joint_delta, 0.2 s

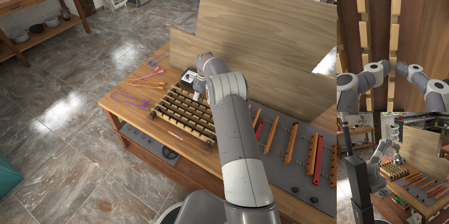R joints -35 64 -11 57 -9 65 12, 708 357 87, 8 -1 -100, 99 -7 8, 4, tips 0 -15 175, 30 97 176, 0 13 177, -30 99 175. Torso joints 832. Base. Camera 5 192 872, 52 29 -81, 48 -88 0

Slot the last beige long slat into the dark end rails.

R501508501499503491503496t500513495i500500500m500480491r500500500 B500500500
